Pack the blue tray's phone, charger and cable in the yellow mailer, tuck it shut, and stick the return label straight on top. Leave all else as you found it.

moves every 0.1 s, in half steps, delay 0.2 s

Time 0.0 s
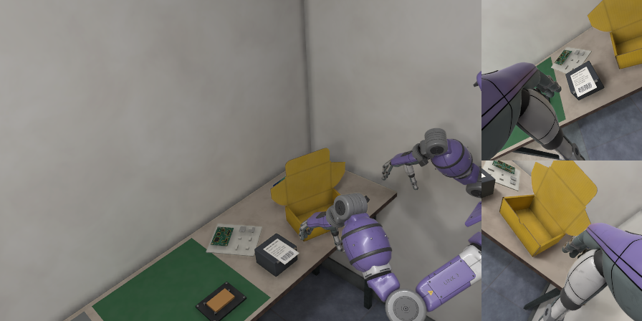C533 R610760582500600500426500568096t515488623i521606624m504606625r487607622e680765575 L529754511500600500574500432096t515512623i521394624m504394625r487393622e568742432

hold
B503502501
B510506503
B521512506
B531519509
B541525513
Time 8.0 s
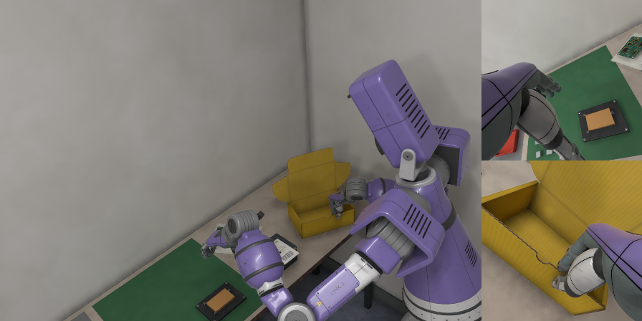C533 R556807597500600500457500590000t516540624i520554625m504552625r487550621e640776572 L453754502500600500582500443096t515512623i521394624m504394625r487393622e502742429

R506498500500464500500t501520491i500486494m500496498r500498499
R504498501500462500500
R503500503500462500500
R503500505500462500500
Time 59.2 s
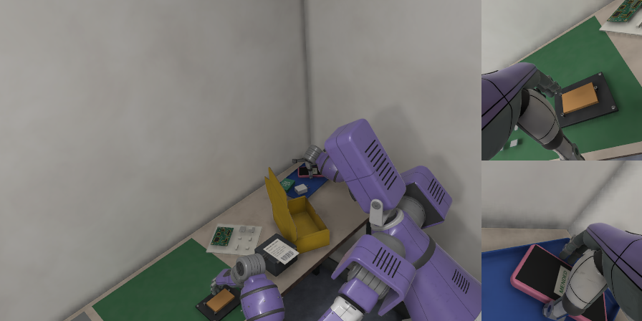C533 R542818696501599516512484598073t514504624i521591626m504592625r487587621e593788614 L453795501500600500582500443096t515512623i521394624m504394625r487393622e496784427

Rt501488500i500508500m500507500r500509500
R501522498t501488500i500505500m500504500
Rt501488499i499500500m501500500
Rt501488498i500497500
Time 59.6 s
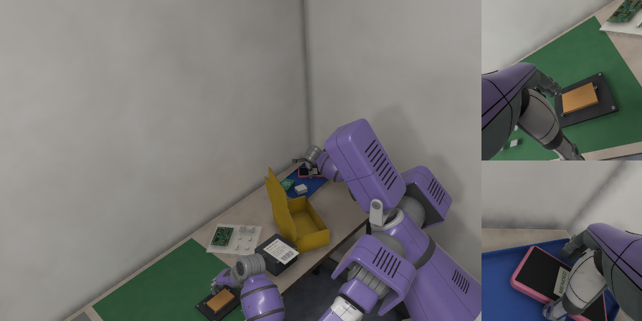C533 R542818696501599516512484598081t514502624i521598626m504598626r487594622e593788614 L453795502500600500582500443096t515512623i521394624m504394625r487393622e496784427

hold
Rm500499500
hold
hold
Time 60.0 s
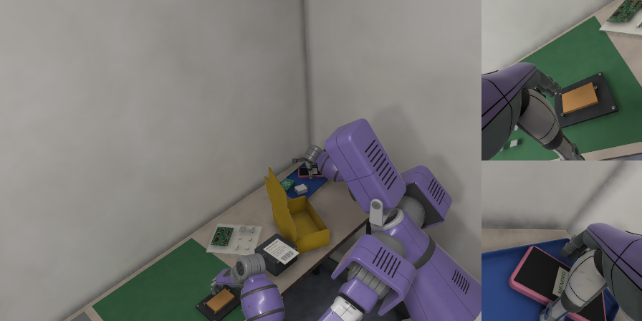C533 R542818696501599516513484598089t515494624i521597626m504598626r487598621e593788614 L453795502500600500582500443096t515512623i521394624m504394625r487393622e496784427

R500520497503498497500t500499500
R498518499500498497500t500502501
R500516500496498499500t500503501
R502512501493498499500t500505501
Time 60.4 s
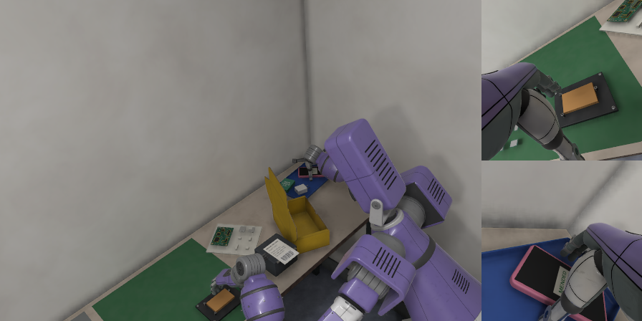C533 R542818696501599515512485598093t515489623i521597626m504597626r487598621e593788614 L453795502500600500582500443096t515512623i521394624m504394625r487393622e496784427

R504508501490498499500t500505501
R506504502489498501500t499506501
R509502502489498501500t498506501
R510502501492500501500t498506501
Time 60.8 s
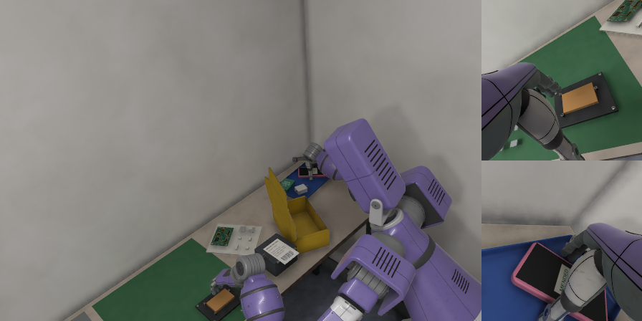C533 R542819696501600508511492599091t516491624i521597626m504597626r487598621e592787615 L453796502500600500582500443096t515512623i521394624m504394625r487393622e496784426

R508502499494500500500t499504500
R507504501494500500500t500500499
R504504501t500498500
Rt500498500
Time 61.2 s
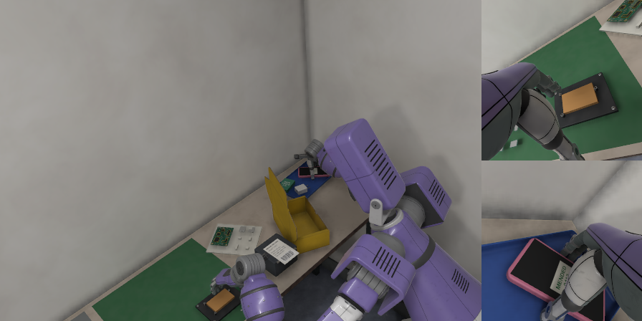C533 R544820696500600501510499599084t515498625i521597626m504597626r487598621e591785615 L453795502500600500582500443096t515512623i521394624m504394625r487393622e496784427

hold
Rm499500500
Rt500504500i500495500m499495500r500494500
Rt500510500i500490500m499489500r500488500
Rt500511500i500489500m500488500
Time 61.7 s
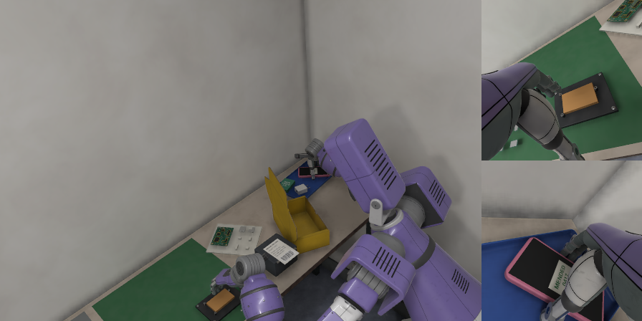C533 R544820696500600500510500599086t515497625i521597626m504597625r487598621e591785616 L453796502500600500582500443096t515512623i521394624m504394625r487393622e496784427

Rt501509501i499497501m500498500r500498500
Rt501527500i499489501m500497500r500499500
Rt502545494i499479500m500492500
Rt502544493i499476499m501490499r501493500
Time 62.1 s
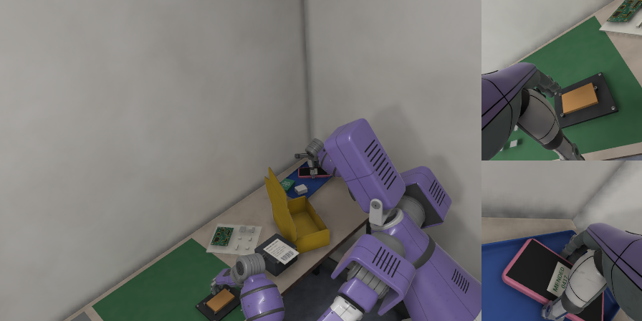C533 R544820696500600500510500599074t515502625i521591626m504591625r487590621e591785616 L453796502500600500582500443096t515512623i521394624m504394625r487393622e496784427

Rt503545491i499473498m501486499r501492500
Rr501491500
hold
Rt502544491
R500506500
hold
R500508500503500500500
hold
R501510498506500500500
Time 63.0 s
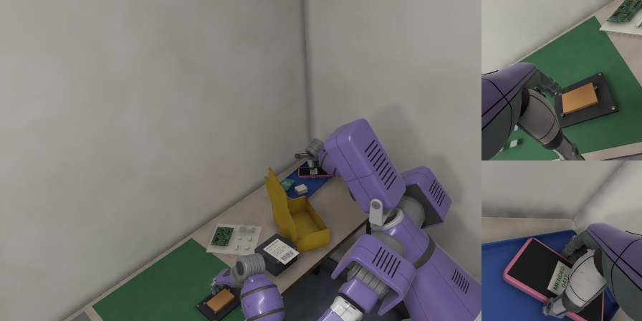C533 R544820696500600500510500599071t515505625i521590626m504591625r487591621e591785616 L453796502500600500582500443096t515512623i521394624m504394625r487393622e496784427

R500512497508500499500
R500512497511500496500
R500514497512502495500
R500514497514502496500
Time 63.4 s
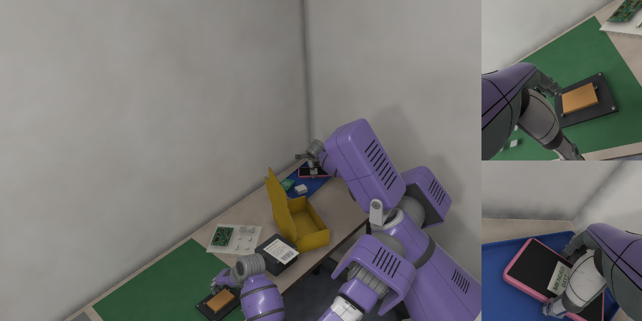C533 R544819696500600503510497599071t515505625i521590626m504591625r487591621e593786615 L453795502500600500582500443096t515512623i521394624m504394625r487393622e496784427

R500514497515500498500
R500516497515500498500
R500516497514500496500
R501518498511502496500
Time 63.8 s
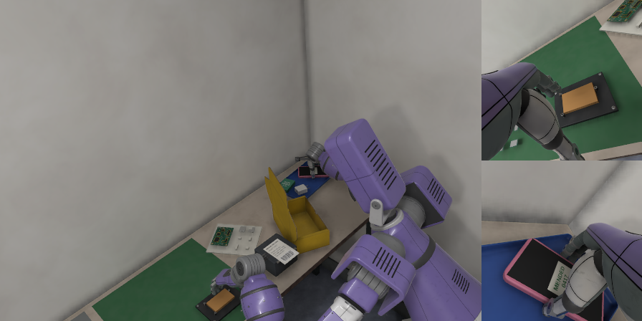C533 R544819696501600509510491599071t515505625i521590626m504591625r488591621e595788615 L453796502500600500582500443096t515512623i521394624m504394625r487393622e496784427

R501520498511502496500
R500520500
Rt504545491i499475498r500493500
R502522501
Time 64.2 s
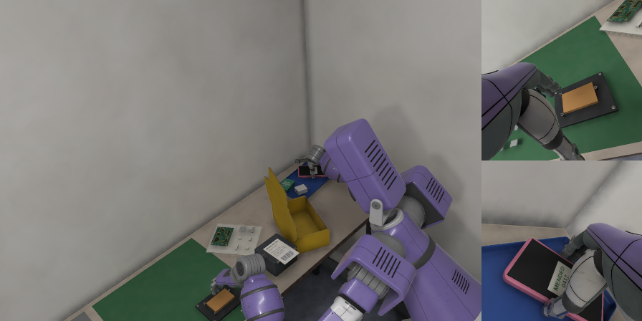C533 R544818695501599517510483598071t514505625i521590626m504591625r488591621e597790614 L453796501500600500582500443096t515512623i521394624m504394625r487393622e496784426

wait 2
R502518501t503543492i499477498m500488499
R502516501t503541493i499478498m500489499r500494500
R502508501t503539494
R500502500t503538494i500479499m500490499
R499492502501500498500i500480499
R499480502500496500500t502537495
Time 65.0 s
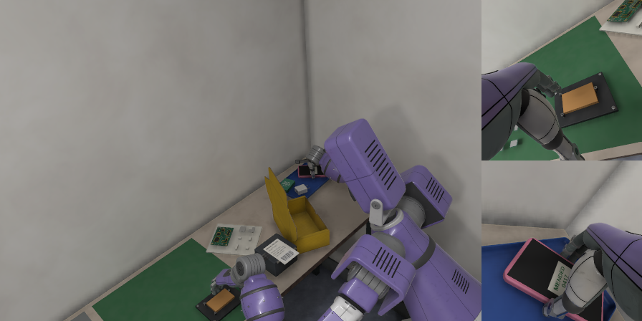C533 R544818695501599517510483598071t514504625i521590626m504591625r487591621e597790614 L453796502500600500582500443096t515512623i521394624m504394625r487393622e496784427

R502468501494492500500
R503464503490490499500t500536495e504472514
R503462503486486501500
R503468503486486501500
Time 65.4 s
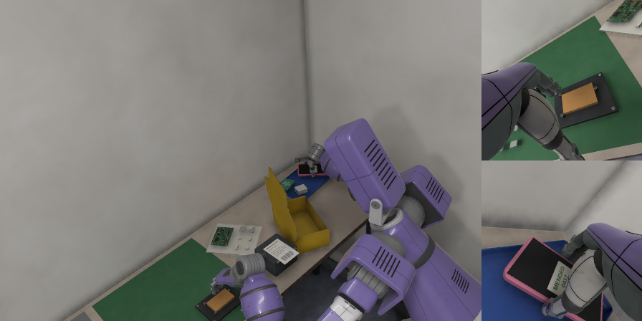C533 R544815695501599515507485599071t516504625i521590626m504591625r487590622e597789615 L453796502500600500582500443096t515512623i521394624m504394625r487393622e496784427

R504478501486488501500
R502484501492492501500
R502492501
hold
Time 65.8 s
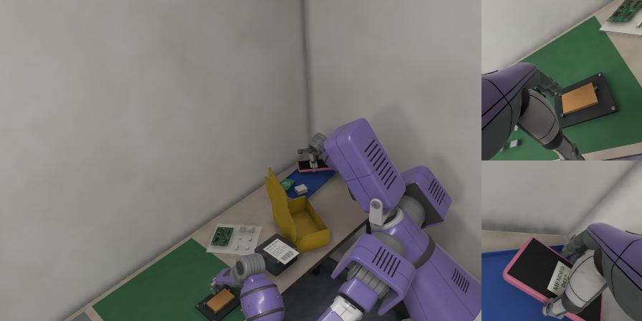C533 R545809695500600506498494600071t516504625i521590626m504591625r487590622e597783617 L453795502500600500582500443096t515512623i521394624m504394625r487393622e496784427

R500498500498500499500
Rt499536495m501491499r501495500
hold
hold
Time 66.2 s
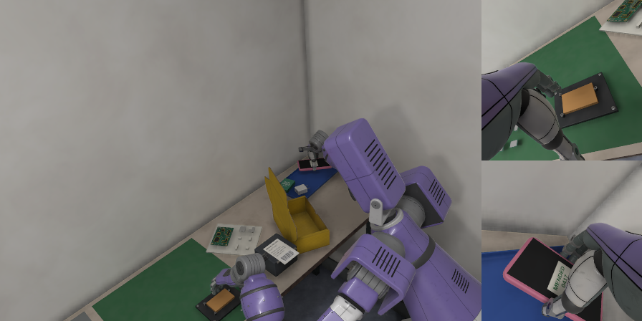C533 R545808696500600504496496600071t516504625i521590626m504591625r487590622e597782618 L453796502500600500582500443096t515512623i521394624m504394625r487393622e496784427

R500498494500496500500
R501494487500490500500
R500490476500482500500
R501488466500476500500
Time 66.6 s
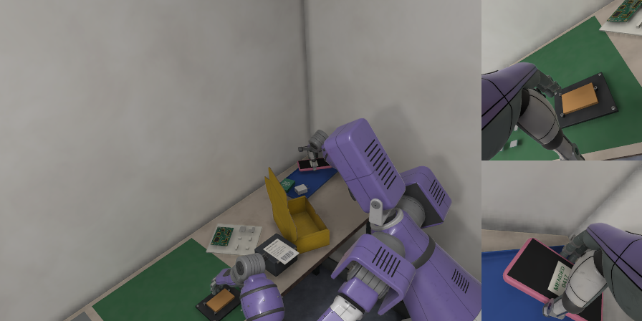C533 R545808695500600503495497600071t514504625i521590626m504591625r488591621e597782618 L453796502500600500582500443096t515512623i521394624m504394625r487393622e496784427

R499486456500468500500
R500482452498464499500
R498480448498460499500
R498480448498460499500
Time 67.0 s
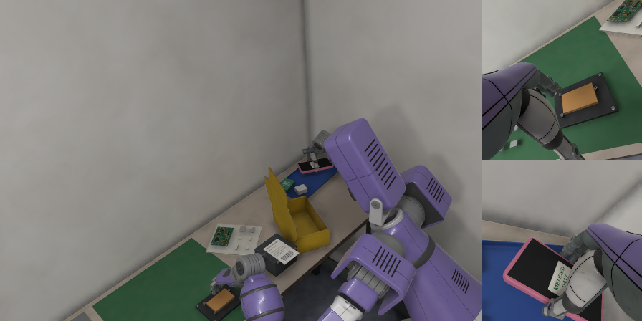C533 R545806689500600504479496598071t514504625i521590626m504591625r488591621e603785617 L453796502500600500582500443096t515512623i521394624m504394625r487393622e496784427

R498482448498460499500
R498482448497462500500
R499482446497460500500
R500480449497460500500
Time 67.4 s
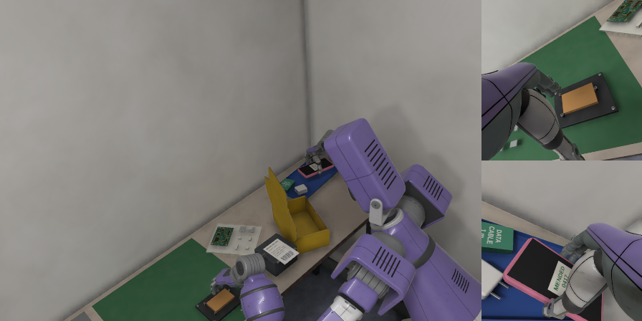C533 R544802678500600503453497588071t514504625i521590626m504591625r488591621e612787617 L453796502500600500582500443096t515512623i521394624m504394625r487393622e496784426

R500480449498460499500
R498482448498462499500
R498480448500462500500
R498482448500462500500
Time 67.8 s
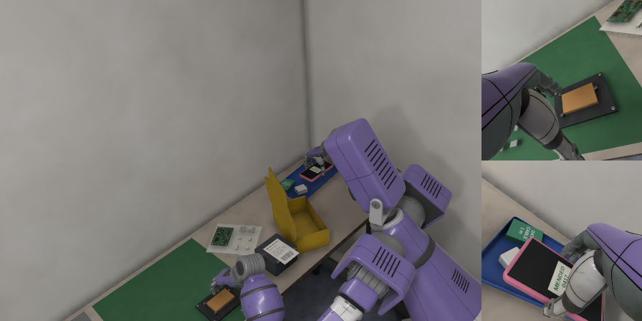C533 R544799669499600502433498574071t514504625i521590626m504591625r488591621e618787616 L453796502500600500582500443096t515512623i521394624m504394625r487393622e496784426

R494484444497460500500
R487488436498460499500
R475490425498462499500
R468494413498462499500
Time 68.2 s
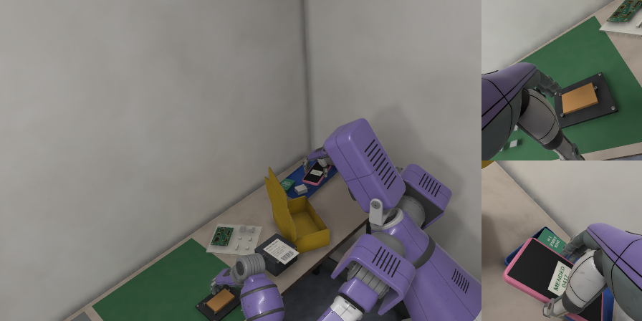C533 R543795656499600502413498550071t514504625i521590626m504591625r488591621e621786616 L453796502500600500582500443096t515512623i521394624m504394625r487393622e496784426

R461500408498462499500
R457502401498460499500
R452504400497460500500
R452504397497460500500
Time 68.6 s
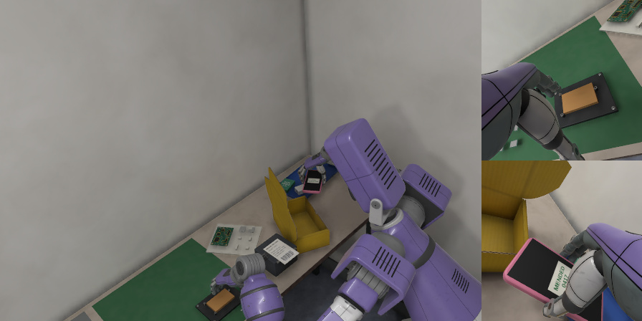C533 R537794639500600501403499524071t514504625i521590626m504591625r488591621e619788616 L453796502500600500582500443096t515512623i521394624m504394625r487393622e496784427

R452504400498462499500t502535495i498480499
R454502398498462499500
R457502406498464499500
R464502420499470502500
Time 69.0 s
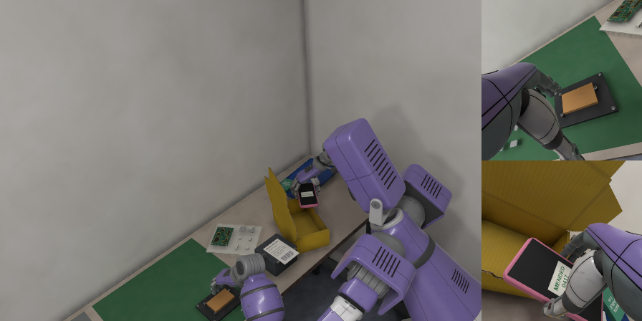C533 R529795621500600500400500500071t514504625i521590626m504591625r488591621e610791615 L453796502500600500582500443096t515512623i521394624m504394625r487393622e496784427

R474502445499478502500
R484500464500486500500
R492500482
hold
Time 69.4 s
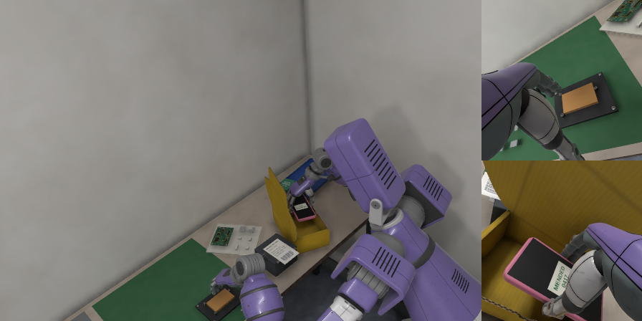C533 R521796602500600500403500475071t515505625i520590626m504591625r488591621e601793613 L453796502500600500582500443096t515512623i521394624m504394625r487393622e496784427

R500498500499500502500
hold
R500500500
R500510500
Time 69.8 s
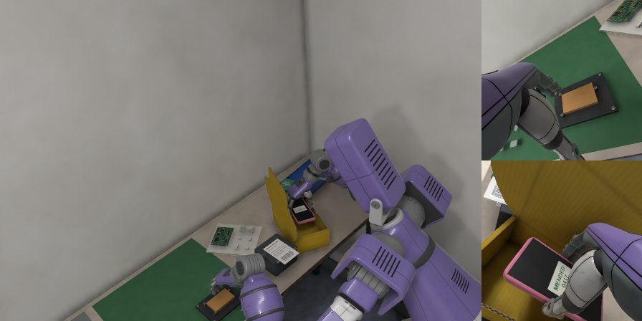C533 R520796600501600500404501472071t515505625i520590626m504591625r488591621e599793612 L453796502500600500582500443096t515512623i521394624m504394625r487393622e496784427

R500520497t500535495
R498536496
R497548495
R498562496
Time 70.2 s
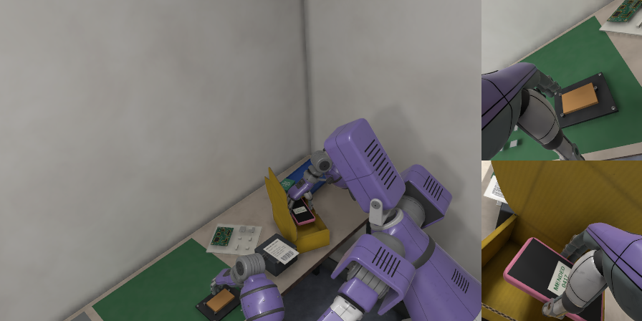C533 R519798600500600500404500472071t515505625i520590626m504591625r488591621e600794612 L453796502500600500582500443096t515512623i521394624m504394625r487393622e496784426

R498568496
R500566497
R498554499
R500538500
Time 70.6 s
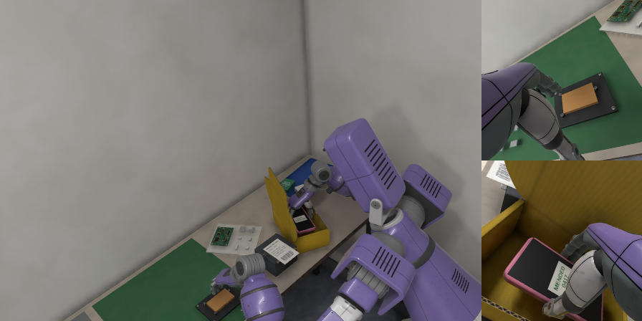C533 R519808599500600500404500472071t514505625i520590626m504591625r488591621e604799609 L453796502500600500582500443096t515512623i521394624m504394625r487393622e496784426

R500526500
R500514500
R500508500t500527498i500485500m500493500r501496500
Rt500509500i500495500m500497500r500499500
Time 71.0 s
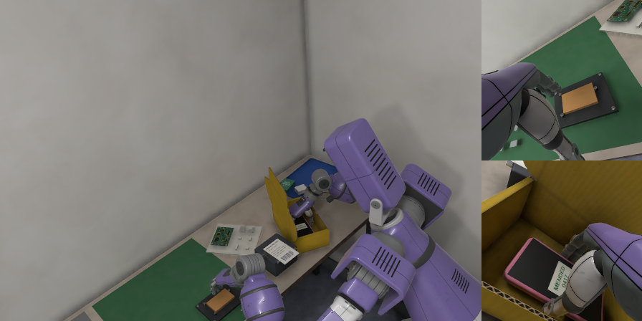C533 R519819599500600500404500472071t514505625i520590626m504591625r488591621e608802607 L453796502500600500582500443096t515512623i521394624m504394625r487393622e496784426

Rt500499500i500501500m500501500r500501500
Rt500499500i500502500m500502500r500502500
Rt500499500i500502500m500502500r500502500
Rt500499500i500502500m500503500r500503500
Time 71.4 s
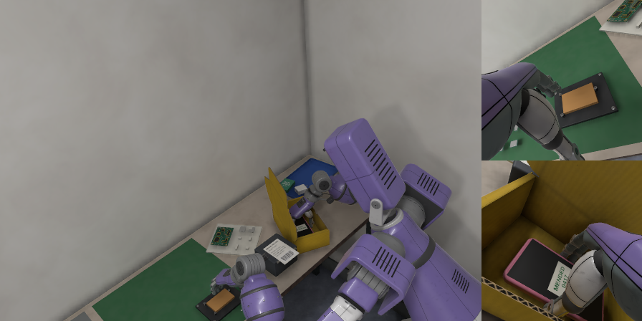C533 R519820599500600500404500472073t514503625i521591626m504591625r488591621e608803606 L453796502500600500582500443096t515512623i521394624m504394625r487393622e496784426

Rt500497500i500504500m500505500r500504500
Ri500503500
Ri500501500m500502500
hold
hold
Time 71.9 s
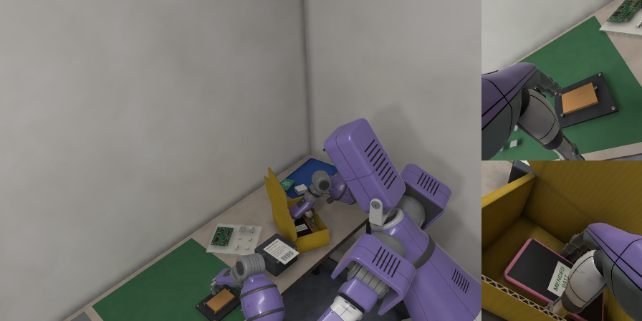C533 R519820599500600500404500472083t514499625i521596626m504597625r488596621e608803606 L453796502500600500582500443096t515512623i521394624m504394625r487393622e496784426

hold
R500492500t500498500i500502500m500502500r500502500
R500480500t501502500i500498500m500497500r500497500
R500460500t501508500i500492500m500491500r500491500
R500442500t501511500i500489500m500488500r500488500
R500424503500502500500t500502500i500499500m500499500r500495500
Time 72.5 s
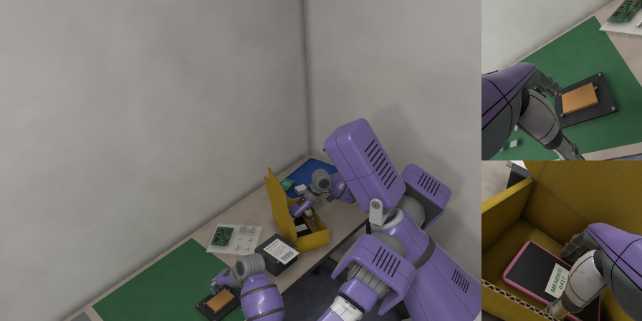C533 R519817599500600500404500472082t515499625i521595626m504596625r488596621e607802607 L453796502500600500582500443096t515512623i521394624m504394625r487393622e496784426

R501416508500506500500t500512500i500494500m500497500r500495500
R503426518500512500500t500503500i500497500m500496500r500496500
R503446530498518499500i500493500m500495500r500495500
R504468544498526499500t500502500i500496500m500495500r500496500e495486509
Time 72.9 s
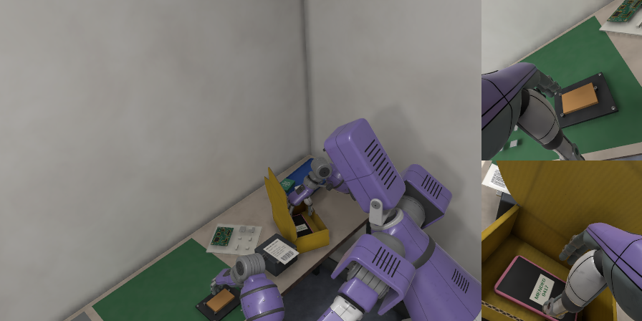C533 R519804599500600500403500474068t515506625i521588626m504590625r488587622e603797611 L453796502500600500582500443096t515512623i521394624m504394625r487393622e496784427

R506482556500534500500t500499500i500500499m500499500
R507494559500538500500t500513499i500494500m500496500
R508498560500538500500t500501500i500498500m500498500
R507502562501538498500t500506499i500495500m500497500
